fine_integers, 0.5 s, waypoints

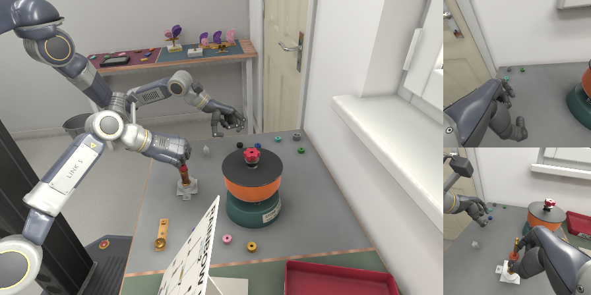R 447 81 131, 1 49 -87, 100 0 1, 10, tips 16 27 124, 15 61 126, 6 45 64, -10 42 57, -21 41 52. L 572 244 93, 25 -43 -87, -87 -50 0, 29, tips 16 -16 107, 16 -77 108, 6 -43 74, -10 -40 66, -21 -39 60. Base. Camera 676 -497 585, -15 80 -58, 99 12 -8
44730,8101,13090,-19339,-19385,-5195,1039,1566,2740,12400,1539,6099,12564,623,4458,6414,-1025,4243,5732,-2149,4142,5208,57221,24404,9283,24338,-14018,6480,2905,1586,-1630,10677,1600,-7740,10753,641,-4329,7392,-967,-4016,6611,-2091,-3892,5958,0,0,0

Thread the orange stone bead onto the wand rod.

44668,8094,10831,-19347,-19385,-5203,0,1584,3394,12272,1641,5369,12367,617,4465,6436,-1034,4248,5725,-2164,4135,5150,57246,24420,9268,24339,-14016,6479,2955,1542,-1630,10741,1598,-7744,10748,641,-4330,7403,-974,-4031,6541,-2063,-3890,5959,10,3,0
